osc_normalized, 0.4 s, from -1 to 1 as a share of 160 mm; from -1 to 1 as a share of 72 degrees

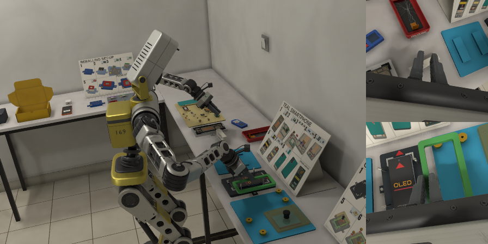R 463 -272 874, 61 8 -79, 13 -99 0, 9. L 425 277 948, 63 -33 -70, -47 -88 0, 14. Base. Camera 119 -1704 1835, 5 91 -42, 99 -10 -10

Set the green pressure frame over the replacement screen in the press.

[0.002, 0.532, -0.032, 0.000, 0.000, 0.000, 1.00, 0.000, 0.000, 0.000, 0.000, 0.000, 0.000, 0.74, 0.000, 0.000, 0.000]
